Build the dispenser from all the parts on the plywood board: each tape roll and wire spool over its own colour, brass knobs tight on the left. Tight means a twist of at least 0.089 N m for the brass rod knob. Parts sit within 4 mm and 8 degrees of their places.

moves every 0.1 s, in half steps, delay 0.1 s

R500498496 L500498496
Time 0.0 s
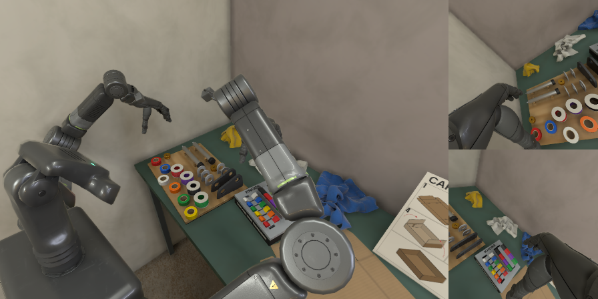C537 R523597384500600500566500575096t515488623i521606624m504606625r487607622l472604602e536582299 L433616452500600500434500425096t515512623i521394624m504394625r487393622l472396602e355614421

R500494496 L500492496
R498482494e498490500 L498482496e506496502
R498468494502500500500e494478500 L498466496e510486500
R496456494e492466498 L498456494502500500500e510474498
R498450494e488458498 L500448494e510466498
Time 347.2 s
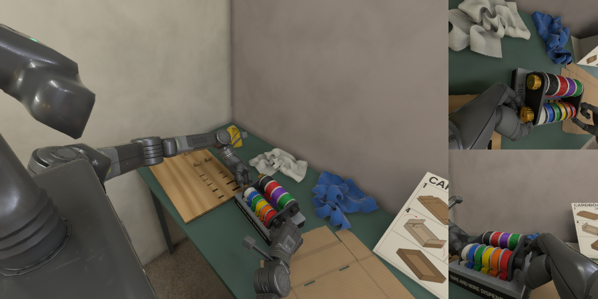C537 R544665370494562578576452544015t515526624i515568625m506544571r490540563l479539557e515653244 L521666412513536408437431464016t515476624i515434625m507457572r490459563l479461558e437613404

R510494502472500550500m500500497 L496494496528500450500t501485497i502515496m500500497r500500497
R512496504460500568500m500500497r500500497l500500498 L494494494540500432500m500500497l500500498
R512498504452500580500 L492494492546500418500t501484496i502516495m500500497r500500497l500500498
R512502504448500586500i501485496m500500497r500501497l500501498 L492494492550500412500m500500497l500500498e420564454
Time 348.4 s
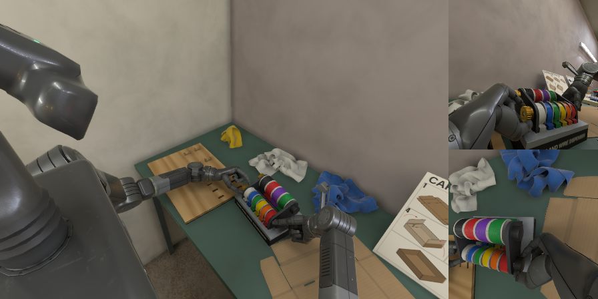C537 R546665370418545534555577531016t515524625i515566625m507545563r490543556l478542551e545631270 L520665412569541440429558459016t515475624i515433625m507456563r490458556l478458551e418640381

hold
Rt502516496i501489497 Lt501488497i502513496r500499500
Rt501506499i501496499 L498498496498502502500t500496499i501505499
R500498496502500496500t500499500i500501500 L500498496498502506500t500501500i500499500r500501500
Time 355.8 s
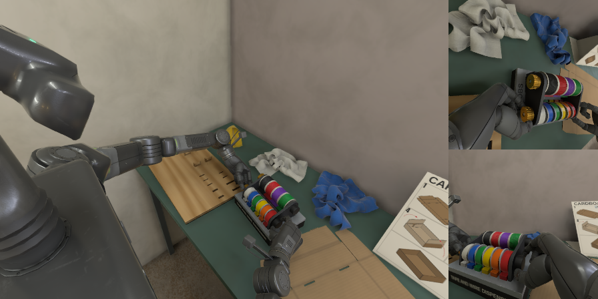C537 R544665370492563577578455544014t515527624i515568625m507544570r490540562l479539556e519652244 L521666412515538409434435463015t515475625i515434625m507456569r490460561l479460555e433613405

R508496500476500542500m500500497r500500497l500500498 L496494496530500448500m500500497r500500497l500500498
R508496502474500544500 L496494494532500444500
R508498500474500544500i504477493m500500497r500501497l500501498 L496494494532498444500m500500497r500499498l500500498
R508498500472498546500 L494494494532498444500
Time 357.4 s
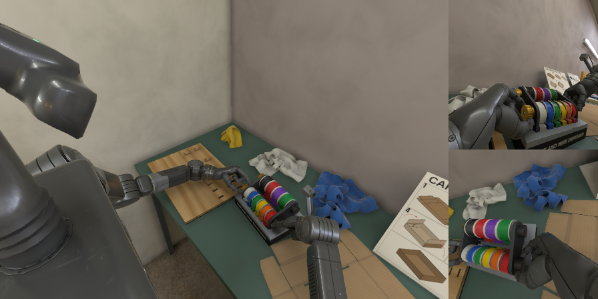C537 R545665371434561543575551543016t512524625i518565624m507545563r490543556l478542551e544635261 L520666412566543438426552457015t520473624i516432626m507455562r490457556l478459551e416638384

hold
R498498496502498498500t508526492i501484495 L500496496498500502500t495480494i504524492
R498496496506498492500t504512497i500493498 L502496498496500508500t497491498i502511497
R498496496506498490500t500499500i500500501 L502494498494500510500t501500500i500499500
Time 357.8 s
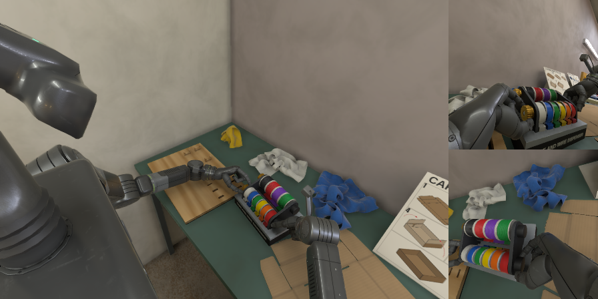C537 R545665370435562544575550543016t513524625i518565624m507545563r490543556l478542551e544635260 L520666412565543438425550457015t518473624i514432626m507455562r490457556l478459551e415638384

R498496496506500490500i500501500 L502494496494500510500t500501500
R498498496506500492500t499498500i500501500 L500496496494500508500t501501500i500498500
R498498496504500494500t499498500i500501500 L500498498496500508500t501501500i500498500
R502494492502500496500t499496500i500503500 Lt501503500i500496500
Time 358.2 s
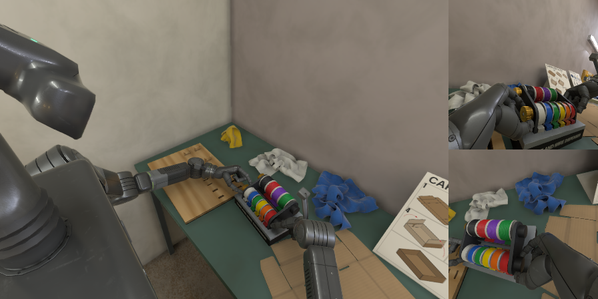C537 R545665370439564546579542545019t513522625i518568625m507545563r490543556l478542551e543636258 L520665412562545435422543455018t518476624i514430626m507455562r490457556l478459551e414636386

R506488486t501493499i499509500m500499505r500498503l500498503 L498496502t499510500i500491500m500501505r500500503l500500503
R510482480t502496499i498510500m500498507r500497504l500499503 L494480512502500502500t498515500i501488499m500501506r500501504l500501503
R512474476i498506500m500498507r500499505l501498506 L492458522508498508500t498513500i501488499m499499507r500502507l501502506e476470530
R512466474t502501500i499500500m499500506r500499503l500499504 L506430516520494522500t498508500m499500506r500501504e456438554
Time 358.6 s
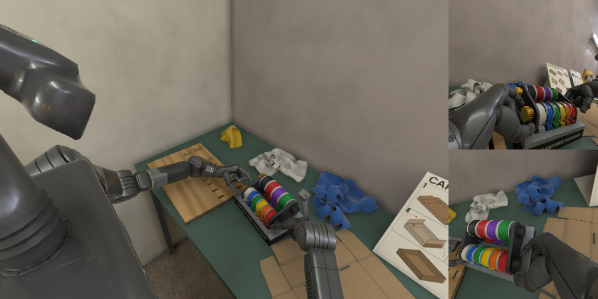C537 R547663368440565547579541545028t513517624i516577625m507543568r490541559l478541554e545636256 L519663414561547436421541455034t517487625i515419626m507456567r490458559l478459554e413634389

R512458472i499498500m499501504r500500502l500500503 L522414502530490536500i500497500m500500505r500499504l500500503e454406574
R510456472m500501503r500500502l500500502 L538424488534490542500m500501504r500500502l500500502
R510454474r500500502 L544446482534490540500t499500500r500500502l500500502
R510452474m500500501r500500502 L548468480532488540500
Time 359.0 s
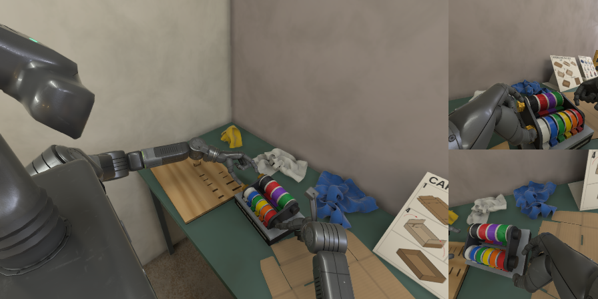C537 R549655363440565547579541545027t515518624i515576625m506543573r490541563l478540558e548633252 L524651415550571450415530457042t516492624i515414625m506456574r490459564l479460558e408615403

R508450474r500500502l501500501 L550480482534488540500r500501501
R506450474r500500502 L554490482536488542500r500501501
R506450474r500500502 L558496482538486546500
R508452476l500499501 L558504480540486548500
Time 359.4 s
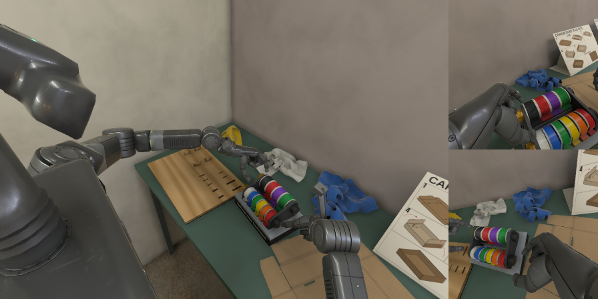C537 R550646358440565547579541545027t515518624i515576625m506543574r490540565l479540559e551631249 L533648412530591472411516457042t515492624i515414625m506457574r490460565l479461559e421606409

R506458478 L554514482540486546500e618490494
R506464482 L542528486536488540500
R504470484 L524542492524492526500
R502478488 L510546494512496514500
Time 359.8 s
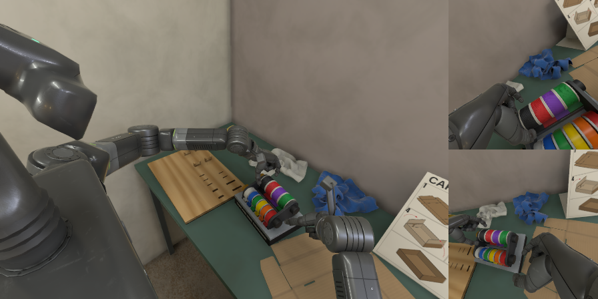C537 R552639355440565547579541545027t515518624i515576625m506543574r490540566l479539560e553628248 L542653410503600497413502451042t515492624i515414625m506457574r490460566l479461559e441605407

R498486494 L500532498
hold
hold
hold
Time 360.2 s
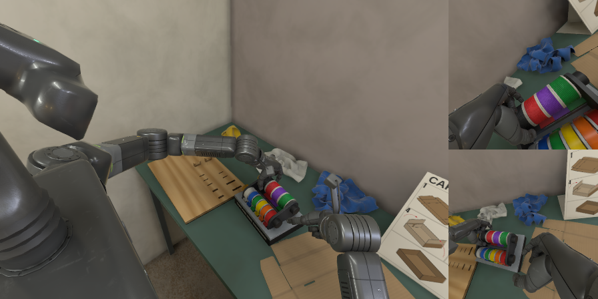C537 R552636354440565547579541545027t515518624i515576625m506543574r490540566l479539560e554628247 L542658410500600500413500450042t515492624i515414625m506457574r490460566l479461559e442607406

hold
R498498498
hold
L498496500
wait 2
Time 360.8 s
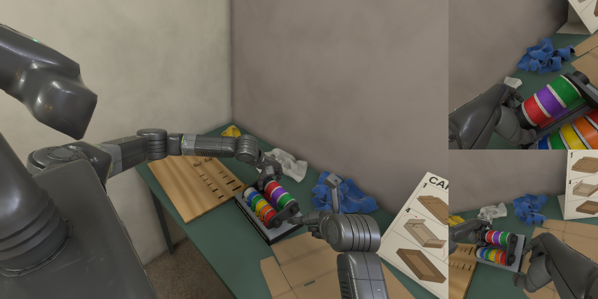C537 R552636354440565547579541545027t515518624i515576625m506543574r490540566l479539560e554628247 L542658411500600500413500450042t515492624i515414625m506457574r490460566l479461559e442607406

hold
Lt500498500i500504500
Lt500496500i500505500
Li500505500
Lt500496500i500505500
Lt500496500i500505500
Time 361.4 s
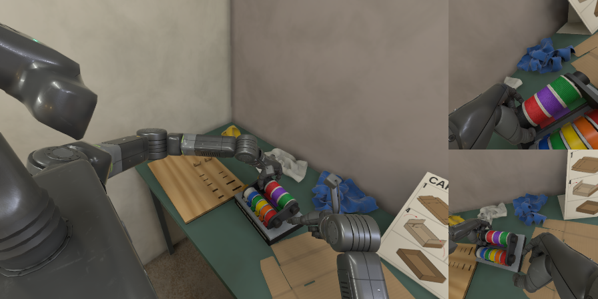C537 R552636354440565547579541545027t515518624i515576625m506543574r490540566l479539560e554628247 L542658411500600500413500450036t515489625i515419625m506457574r490460566l479461559e442606406

Lt500499500i500502500
Lt501495500i501506500m500500499r500500499l500500499
Lt501490499i501511499m500500497r500500497l500500497
Lt501487499i501513499l501500497
Lt500486498i501514498m500500497r500500497
L500498496i501514498m500500497r500500497l501499498
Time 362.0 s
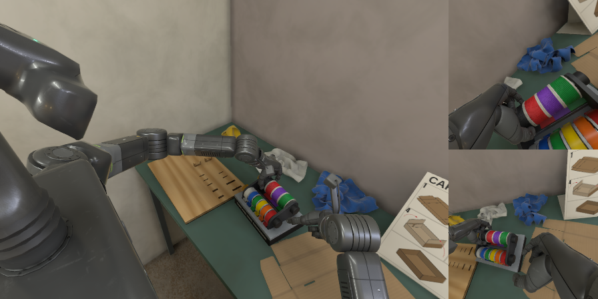C537 R552636354440565547579541545027t515518624i515576625m506543574r490540566l479539560e554628247 L542658411500600500413500450034t515488624i515421626m506456571r490460562l479461556e442606406

L500498494m500500497l500500498
L502498494m500500497r500500497l500500498
Lt501486499m500500497l500500498
L500498496m500500497r500499497l500499498
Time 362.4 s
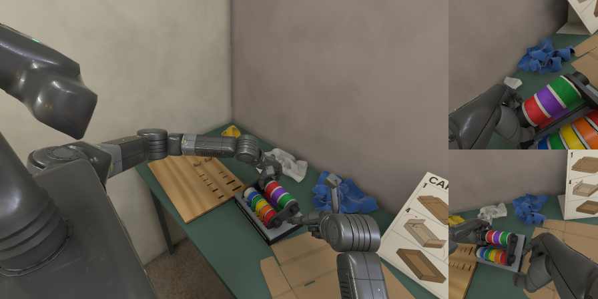C537 R552636354440565547579541545027t515518624i515576625m506543574r490540566l479539560e554628247 L543658410500600500413500450034t514488624i515422625m506456567r490460559l479460554e443607406

hold
Lm500500497l500499498
Lm500499498r499499499
hold
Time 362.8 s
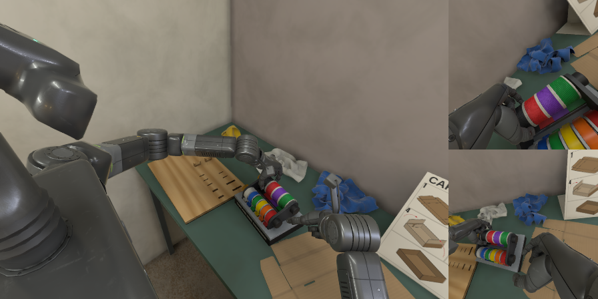C537 R552636354440565547579541545027t515518624i515576625m506543574r490540566l479539560e554628247 L543658410500600500413500450034t514487624i515421625m506456563r490458557l478459551e443607406

hold
Lm500499499r500499499l500499499
L500498496
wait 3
Lt501490499i501510499
Lt500497500i500503500
Lt500501500i500499500
Lt500501500i500499500
Lt500502500i500498500
Lt500502500i500498500
Lt501506500i501493500m500501502r500501502l500501501
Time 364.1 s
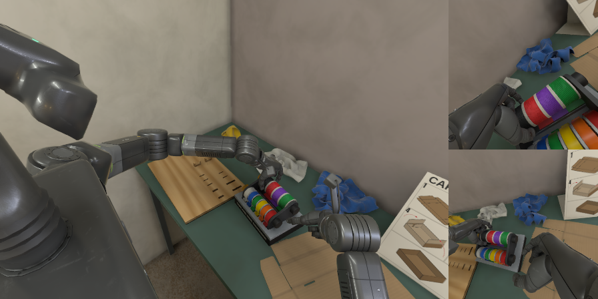C537 R552636354440565547579541545027t515518624i515576625m506543574r490540566l479539560e553628247 L543658410500600500413500450039t514490624i514419626m506455563r490458556l478458551e443607406

Lt501505500m500502506r500501504l500501503
Lt501503500m500502507l501502506
Lm500501507r500501507l501501504
Lm500500506r500501505
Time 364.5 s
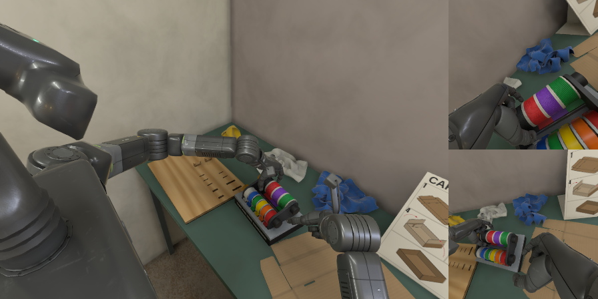C537 R552636354440565547579541545027t515518624i515576625m506543574r490540566l479539560e553628247 L543658410500600500413500450045t515495624i515412625m506457570r490459561l478460556e443607406

Lr500501505l500500502
Lr500500502
L498496498r500500502
L498492498l500500502
L498476500
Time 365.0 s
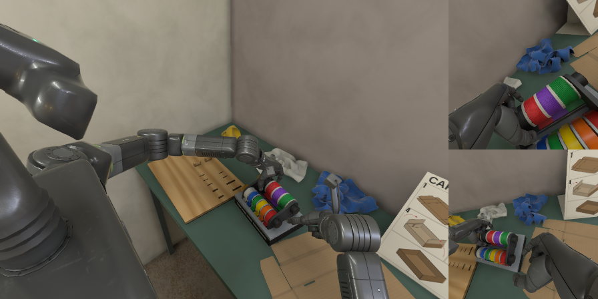C537 R552636354440565547579541545027t515518624i515576625m506543574r490540566l479539560e554628247 L543658410500600500413500450045t515495624i515412625m506457574r490460566l478460557e443607406

L496456504
L484436518l501501501
L470426534
L456426552
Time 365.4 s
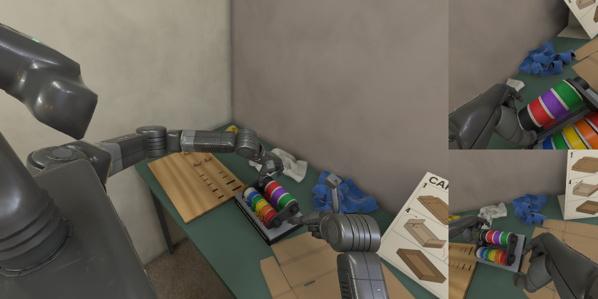C537 R552636354440564547579541545027t515518624i515576625m506543574r490540566l479539560e554628247 L541649412500600500413500450045t515495624i515412625m506457574r490460566l479461559e440602408

L452434556
L458448550
L472464534e476474512
Re506496498 L486480516
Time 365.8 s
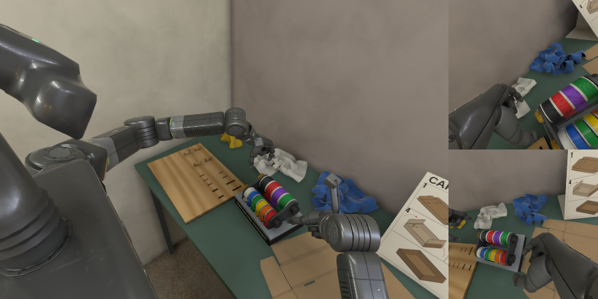C537 R552636354440565547579541545027t515518624i515576625m506543574r490540566l479539560e554628247 L533638422500600500413500450045t515495624i515412625m506457574r490460566l479461560e433596411

hold
L498498498
hold
hold
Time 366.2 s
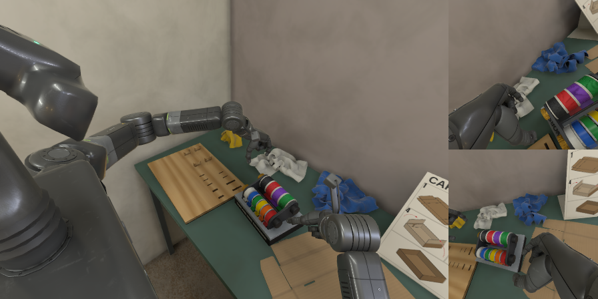C537 R552636354440565547579541545027t515518624i515576625m506543574r490540566l479539560e554627247 L532636424500600500413500450045t515495624i515412625m506457574r490460566l479461560e432595412

hold
hold
hold
hold
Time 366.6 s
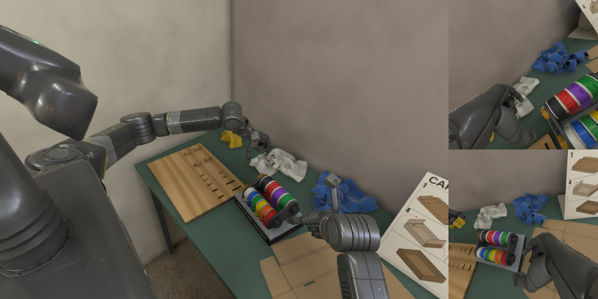C537 R552636354440565547579541545027t515518624i515576625m506543574r490540566l479539560e554627247 L532636424500600500413500450045t515495624i515412625m506457574r490460566l479461560e432595412

hold
hold
hold
hold
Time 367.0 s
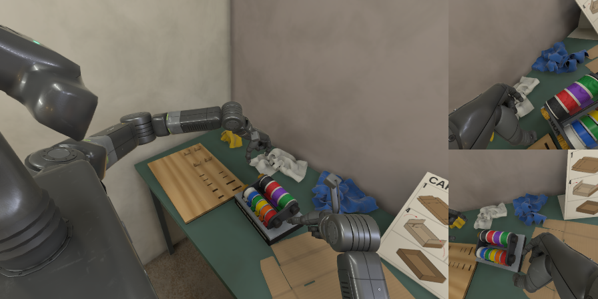C537 R552636354440565547579541545027t515518624i515576625m506543574r490540566l479539560e554627247 L532636424500600500413500450045t515495624i515412625m506457574r490460566l479461560e432595412

done
